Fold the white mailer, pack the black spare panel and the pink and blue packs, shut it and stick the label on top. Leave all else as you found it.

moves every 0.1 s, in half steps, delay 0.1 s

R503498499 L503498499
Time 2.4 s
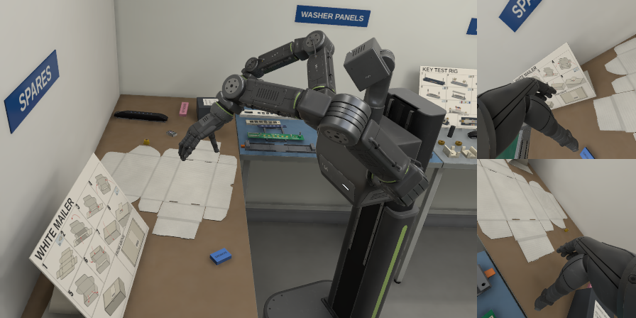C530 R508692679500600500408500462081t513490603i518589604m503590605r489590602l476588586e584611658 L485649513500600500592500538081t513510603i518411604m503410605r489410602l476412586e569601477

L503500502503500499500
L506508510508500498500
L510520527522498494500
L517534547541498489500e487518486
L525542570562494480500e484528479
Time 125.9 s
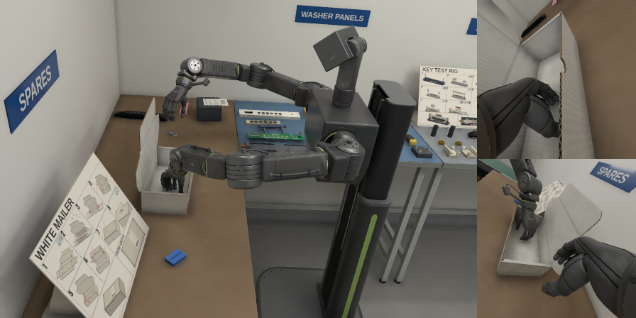C530 R456680629502599484446487417045t512511605i517568605m504568605r489568602l477570592e533652683 L463722567505599491550490414044t513489604i518433605m503432605r489432602l477429591e516651496

R465476508491544488500 Li500502501
R465478508491544488500
R464480507490544490500
R464480507491544488500 Li499502500m500500501
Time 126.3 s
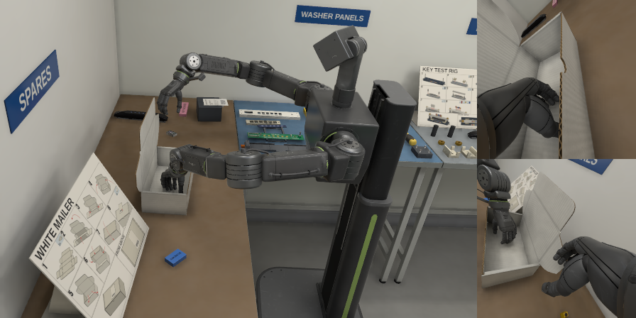C530 R451676631504598478428488432045t512511605i517568605m504568605r489568602l477570592e532650682 L463722567505600491550490414044t513489604i518433605m504432605r489432602l477429591e516650496

R463482509491544488500
R464480507491544488500 Li499501500
R464482507491544488500
R473498498492538491500e488486489
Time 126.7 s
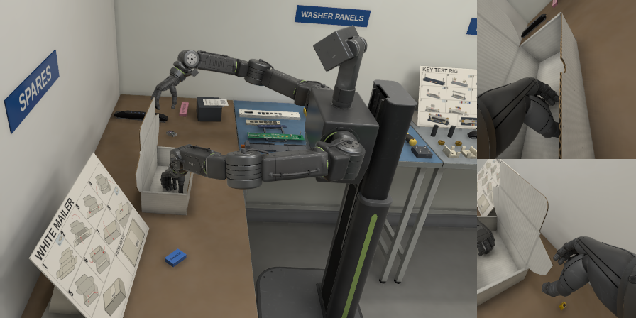C530 R444672633504596471411491456045t512511605i517568605m504568605r489568602l477570592e531648680 L464722567505600491550490414044t513489604i518433605m503432605r489432602l477429591e516651496

R484526488495528493500e494498494
R500554477496518495500e501512503 Li499500500
R511576469e503524506 Lm500501501
R514570471
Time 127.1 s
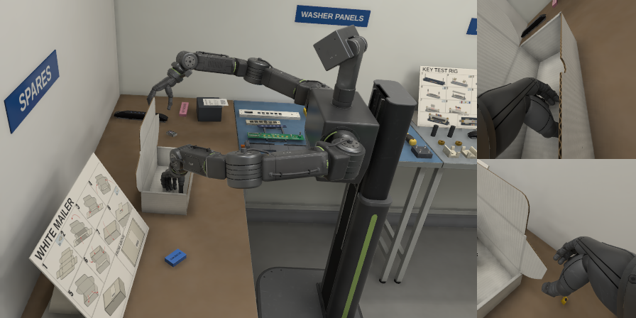C530 R440674632503594466404494474045t512511605i517568605m504568605r489568602l477570592e530647679 L464722567505600491550490414044t513489604i518433605m503431605r489432602l477429591e516650496

R510544478
Li500499500
hold
hold
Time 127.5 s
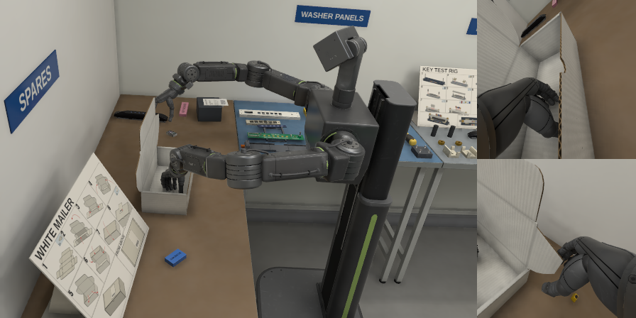C530 R442683628503594466403494475045t512511605i517568605m504568605r489568602l477570592e531650680 L464722567505600491550490414044t513489604i518433605m503432605r489432602l477429591e516651496

hold
R525502496501500503500 Li499499501
R552506493501502505500 Li499498501
R575510486499502509500
R578512476500504512500
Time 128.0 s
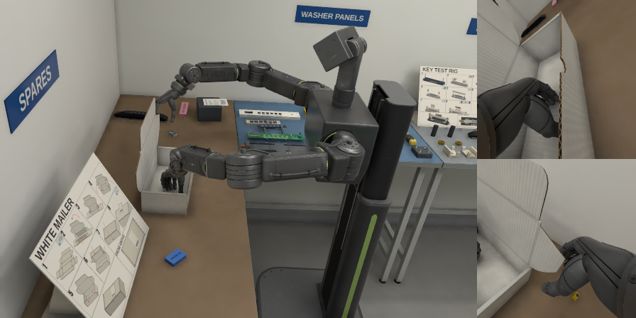C530 R445684628502594466403493475045t512511605i517568605m504568605r489568602l477570592e533650683 L464722567505600491550490414044t513489604i518433605m503432605r489432602l477429591e516651496

R573512461499504513500i501499501
R564508449500504512500 Li500497500
R544506456499502509500i502498501
hold
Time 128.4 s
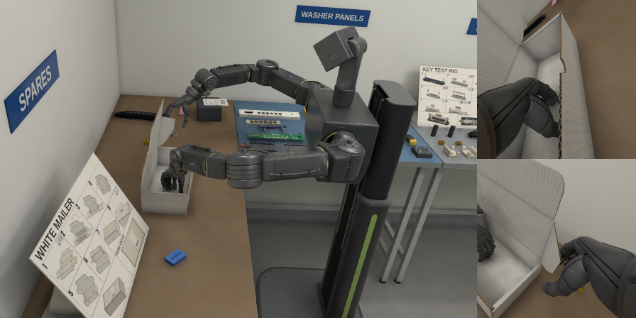C530 R457685623494594466403486478045t512511605i517569606m504568605r489568602l477570592e541651690 L464722567505599491550490414044t513489604i517433605m503432605r489432602l477429591e516651496

hold
Ri501497500 Li500497501
hold
Ri501496499 Li500496501
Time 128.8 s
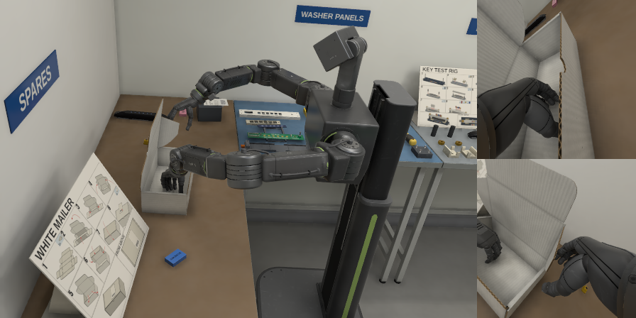C530 R460686620492594466404484479045t512511605i518569606m504568605r489568602l477570592e542651690 L464722567505600491550490414045t513489604i518433606m503431605r489432602l477429591e516651496

R501502482500500504500
R505504455501502514500 Lm500502501
R501504429503502527500i500497500
R489504415502500536500e466518471 Li499495500
R469502418501500542500e457526462
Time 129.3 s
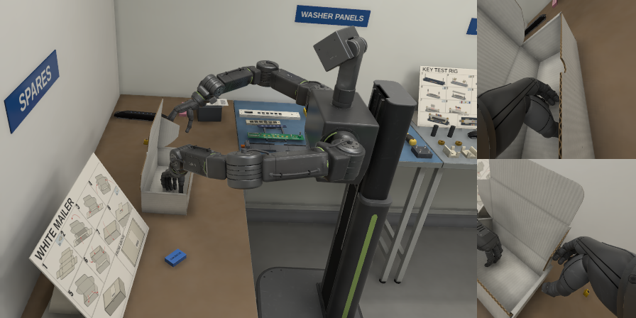C530 R460686615485593467405478480044t512511605i518566605m504568605r489568602l477570592e540653689 L464722567505600491550490414045t513489604i518433606m503431606r489432602l477429591e516651496

R453504429501500542500i500501500
R443504447503500539500
R440506463504500530500i501503500 Li500495500
R449506476501500522500i500502500 Lm501502500
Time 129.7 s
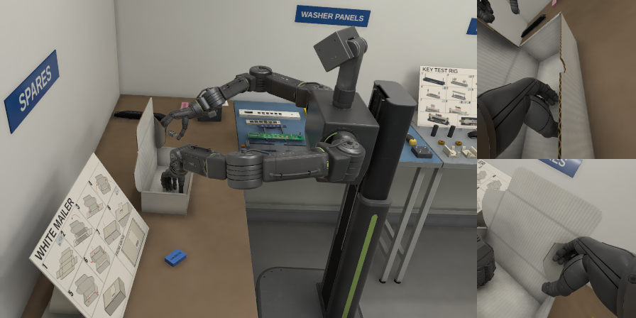C530 R453687604464588468412457479043t512511605i518566605m503567605r489569602l477570592e534657683 L464722567505600491550490414045t513489604i517433606m503431605r489432602l477429591e516651496

hold
R485502494501500505500m500503500 Li500494500
Lm500503501
hold
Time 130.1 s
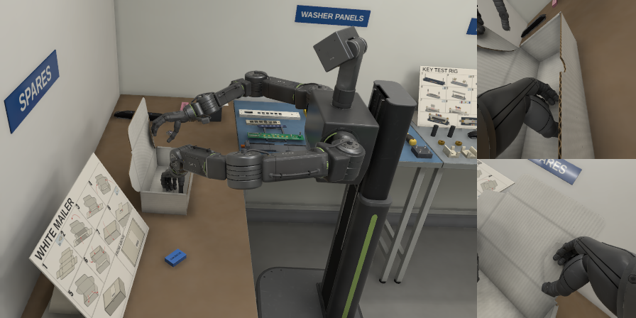C530 R446687601456584469416449479043t512511605i518568605m503566605r489568602l477570592e531661679 L464722567505600491550490414045t513489604i518432605m504431605r489432602l477429591e516651496

Rm500504500 Li499495500
R505498499501500498500
R537496500506498490500
R572492502509494480500m500503501
R600490502514492471500e526454531
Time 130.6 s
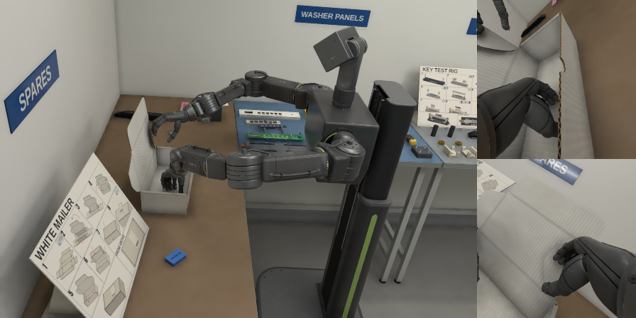C530 R446687601456585470416449479044t512511605i518568605m503568605r489568602l477570592e531660680 L464722567505599491550490414045t513489604i518432605m504431605r489432602l477429591e516651496

R612490502516490468500e526448531 L504510493
R610492497520488465500 L503474488495498497500i500494501
R600494486523486465500 L501430482493494496500
R570496462527484465500m500499500 L500388477493490496500i500497500e511436485
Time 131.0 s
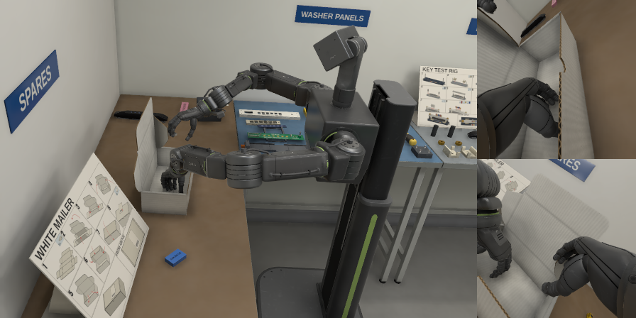C530 R464686602473593475411466471045t512511605i518568605m503570606r489568602l477570592e535653685 L464721567505599490550489414046t513489604i517430605m504432606r489432602l477429591e516650496

R539498437530480469500m500498499 L500368472494488499500i500503500m500499500e518422480
R512502419533478471500 L494374458498480503500i500505499m500498499
R495508412535476472500 L487390439501470510500i500504500
R483522421531470474500 L482406427504462514500
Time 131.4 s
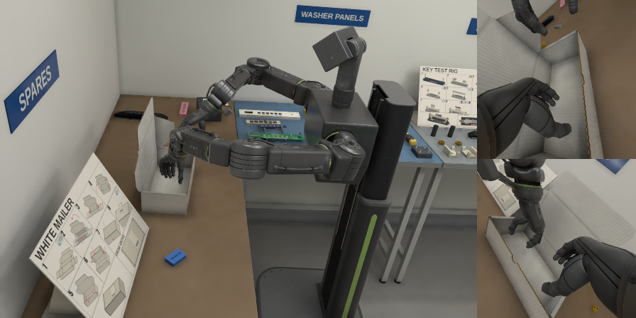C530 R473686594493599489410489458045t512511605i518568605m503569605r489568602l477570592e529646678 L463702562507599488555486418045t513489604i517430605m504433606r489432602l477429591e519639492

R472538433525464480500 L481416420504458516500i500501500
R455558453518458485500 L481422420504458516500e543456453
R445574468510456490500 L479426421506458517500e543460458
R444594481507462492500 L471430419508458514500
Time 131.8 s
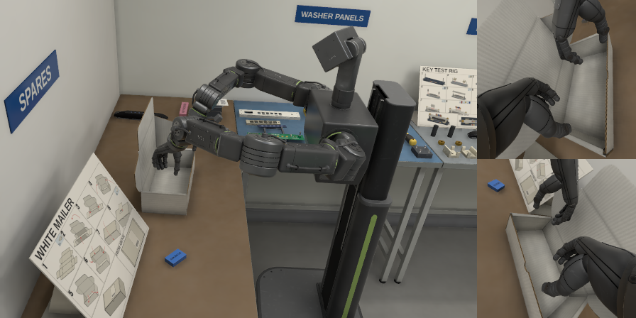C530 R469691583507600505419509441044t512511605i518568605m503568605r489569602l477570592e518645662 L459688550501600491574494433045t513489604i517432605m504432605r489432602l477429591e526630483

R454612487505470496500 L465436417515458511500
R469620494503482499500e489564466 L455446419521462503500
R485620498e495562476 L445456422529466498500
R495600501e499550486 L439466430533472491500
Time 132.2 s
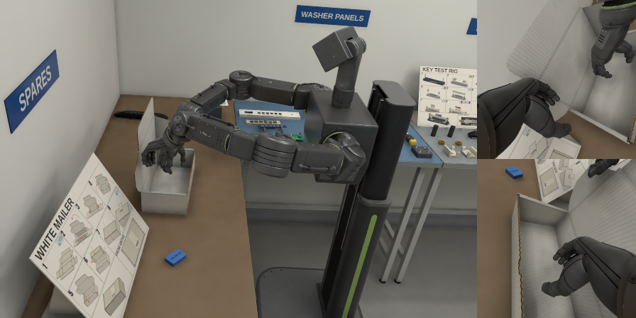C530 R461708580510599511433515427044t512511605i518568605m503568605r489569602l477570592e515654653 L453677536495600499588503452045t513489604i517432605m504432605r489432602l477429591e532627477

R501576503e501538491 L437474436536476489500
R501544503499500502500 L435480440537478487500
L441486443537478487500
Ri500502501 L458512464531482490500
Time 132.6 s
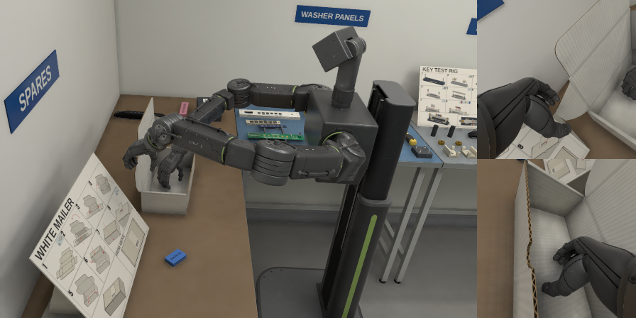C530 R460721580509599510433514427044t512511605i518567605m503568605r489569602l477570592e514661652 L444672527500599516594505465045t513489604i517432605m504432605r489432602l477429591e531631476

Rm500501501 L478542490520488493500
Ri500503501 L501568514511492497500
Ri500504501 L513576526e500522493
Ri500505501 L517558523
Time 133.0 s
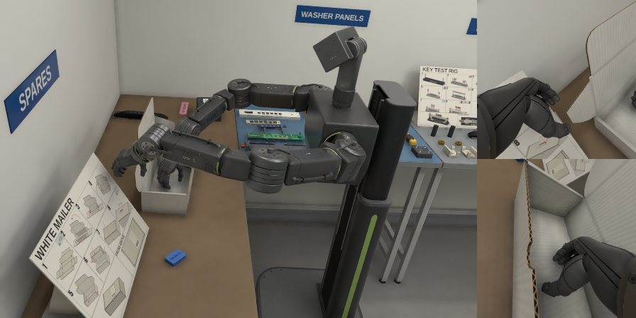C530 R459722579508599509434512426043t512511605i517565605m503567605r489568602l477570592e515661652 L437676522504594532597504476045t513489604i517432605m504432605r489432602l477429591e528638477

Rm500502501
Ri500506501
hold
Ri501507501
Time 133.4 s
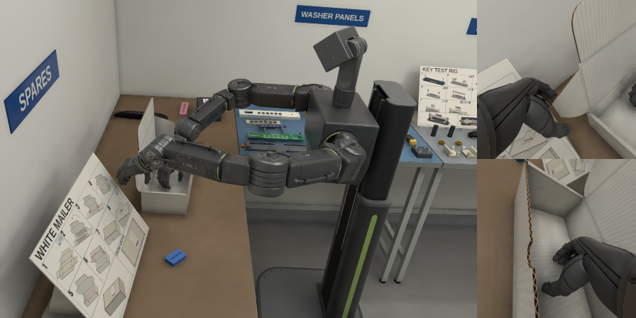C530 R459721579508599509434512426043t512511605i517566605m503568605r489568602l477570592e515661652 L439683525503594533597505477045t513489604i517432605m504432605r489432602l477429591e529639475

Ri501507500
Rm500502501
Ri500508500 L499500502
L498500503
Ri500509500
hold
Rm500502501
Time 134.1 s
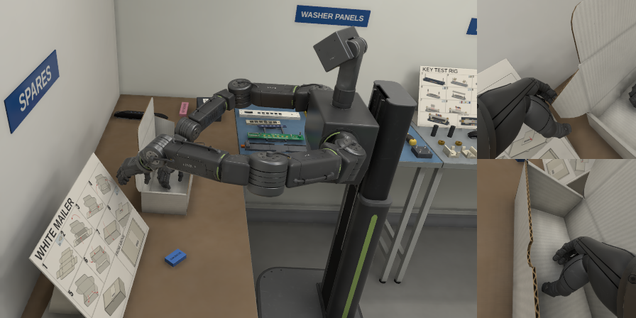C530 R459721580508599509434512426043t512511605i518566605m503568605r489569602l477570592e515661652 L439683525504594533597505477045t513489604i517432605m504432605r489432602l477429591e528639476

Ri500509500
Ri500509500
hold
Ri500510500m500502501 L515500502499500502500
L543502502
L570504506499498506500
L586508515499498509500
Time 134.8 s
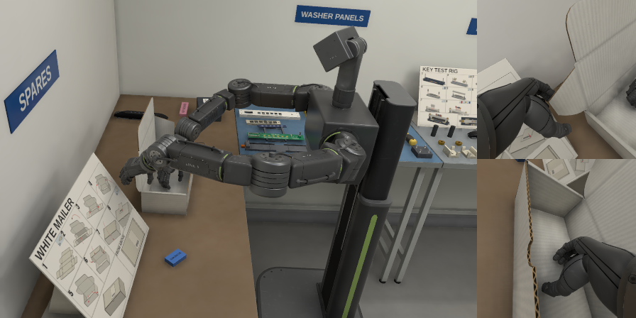C530 R459722580508599509434512426044t512511605i518567605m504568605r489568602l477570592e515661652 L442684526503594533597505477045t513489604i517432605m504432605r489432602l477429591e530639474

Ri500511501 L585510528500496512500e553476456
L579510548502496513500
L562508549502496513500
R502514504i500512500 L538504538i502502500
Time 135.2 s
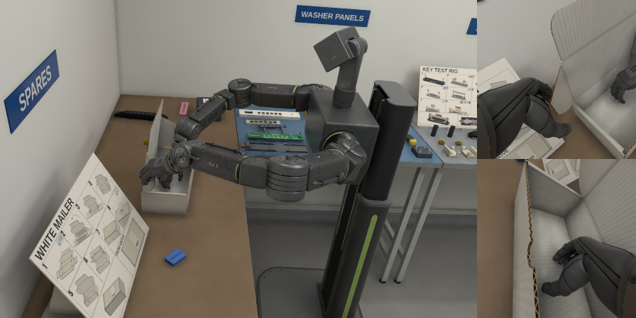C530 R459721580508599509434512426044t512511605i517567606m503568605r489568602l477570592e515661652 L456685530495594533597513480045t513489604i516431605m504432605r489432602l477429591e539635466

hold
hold
Ri500512499m499501501 Li501503500
hold
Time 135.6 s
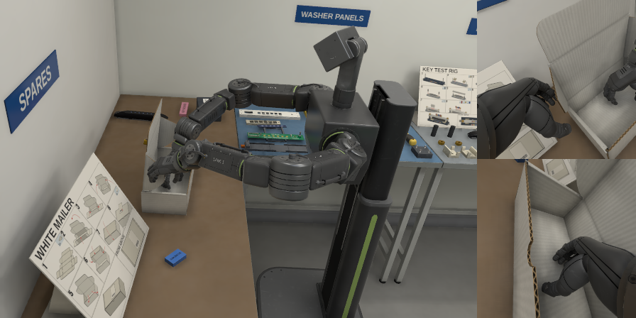C530 R459721580508599509434512426044t512511605i517567606m503569606r489568602l477570592e515661652 L459685533492594533597515480045t513489604i518430605m504432605r489432602l477429591e540634465

L499500506i501504500
Ri501512499 L501502531498500511500
L501504558497500521500
L490504577497500533500
Ri501508500 L474504582498500540500
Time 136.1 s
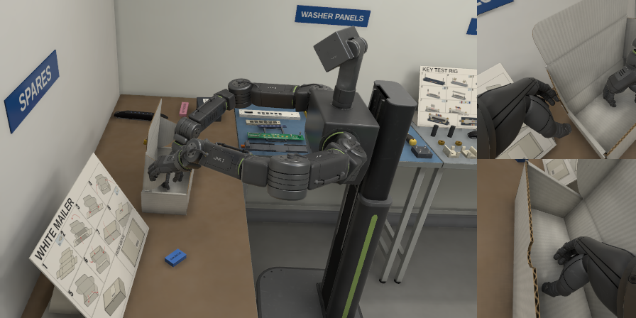C530 R459721579508599509434512426046t512511605i518571605m503568605r489568602l477570592e515661652 L459686536488594532596519480044t513489604i518434605m504432605r489432602l477429591e539634466

Ri501506500 L455504574499500541500
Ri501505500m500502500 L445504560498500540500i501499500
Ri500504500 L439506541497498533500i501497501e457544538
Ri500503500 L441506526497498526500
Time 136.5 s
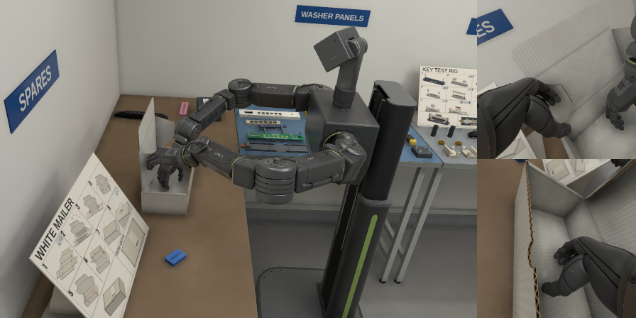C530 R459721579508599509434512426047t512511605i518572605m503568605r489568602l477570592e515661652 L453686548467589531590540480043t513489604i518435605m503433605r489432602l477429591e532641471

Ri500502501 L457506515i499498500
Ri500501501 L477504508499500509500m500497501
Ri500500501
Lm500496501
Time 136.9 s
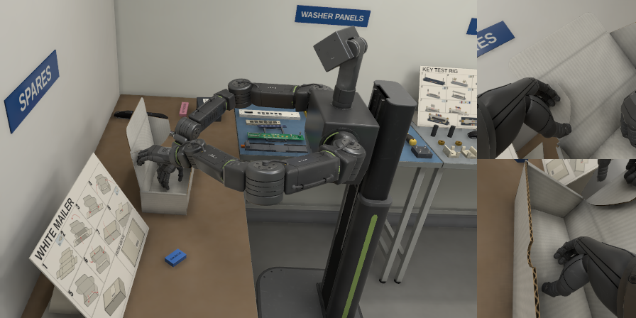C530 R459721579508599509434512426047t512511605i518572605m503569605r489568602l477570592e515661652 L445687552457585530585549481044t513489604i518432606m503434605r489432602l477429591e528646475

Ri500499501 L500500500
Ri500499500 Lm500496500
Rt500493500i500506500m500506500r500507500l500507499 L519498499497502494500
Rt500491500i500509500m500508500r500509500l500508499 L551494499493504484500m500496500
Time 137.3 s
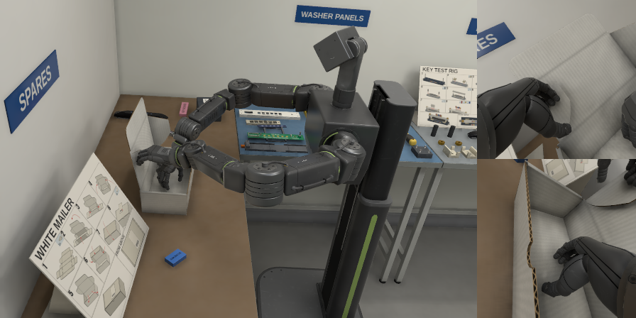C530 R459721579508599509433511426047t512511605i518572605m503570605r489569602l477571592e515661652 L445687552456585530584550480044t513489604i518432605m503433605r489432602l477429591e528646475

Ri500510500m500509500 L583492499490508478500
Ri500511499m500508500 L604492500486508471500e532442477
R502498504i499511499 L609492498485510470500e535436479
R503466502i499511498m501505500 L609494498484510468500e535436483
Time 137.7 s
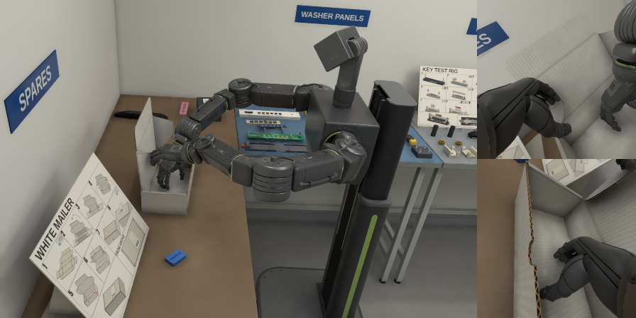C530 R460721580508599509433512426060t512502605i518574606m503577605r489577602l477578590e515661652 L458686552468591526589539475046t513489604i518432605m503430606r489432602l477429591e531640472

R503432502i499511498 L595502495481514468500m500501500
R507400500i500500499m501500500 L577510491476518470500m500502500
R511392502i500495501m500497500 L557518482470522471500
R511392502i500494501 L543526469467522474500m500502500
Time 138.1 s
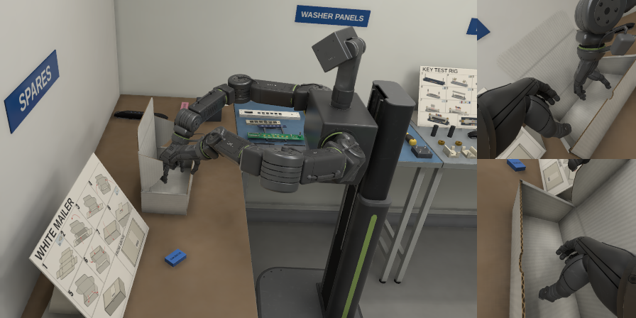C530 R460711580509599510433513427067t512502605i517583604m504580605r489577602l477578591e515657653 L473687550485597517591520464046t513489604i518432605m503431606r489432602l477429591e536631469

R522410510500508500500i500496501e508448518 L535528444472512481500
R549438528500522504500m499499500e520454546 L534524413480496491500
R572464548499538506500 L535514386490480501500e569538431
R577480567498546508500 L538504374498468511500e590554420
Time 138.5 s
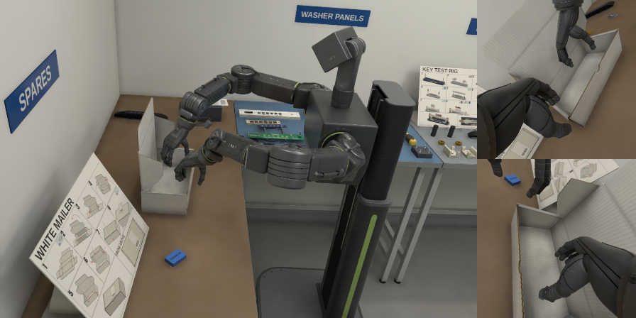C530 R463698581509599510430513429063t512502605i517578605m504578605r489577602l477578591e516648657 L478691542495600504590506457045t513489604i518432605m503432606r489432602l477429591e540628468

R563488580497548510500 L536502369501462514500e604562419
R541494593498548508500 L535502368504460516500e613572429
R524498604499548509500 L533502367504460516500e617576441
R512500611499548509500 L531502366504460516500
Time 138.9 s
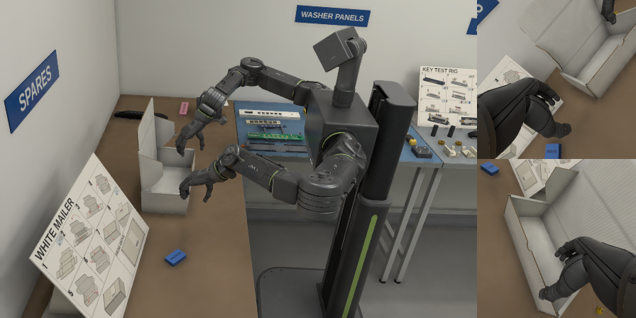C530 R474695595505600506412507453063t512502605i517578605m503578605r489577602l477578591e524645671 L484692517487599503596513477045t513489604i518432605m503432606r489432602l477429591e557637454

R508502615499548509500 L528502387502468513500
R505500616499548509500 L519500430499480509500
R505502616499550509500 L508500470500490504500
R504502618499550509500 L501498494
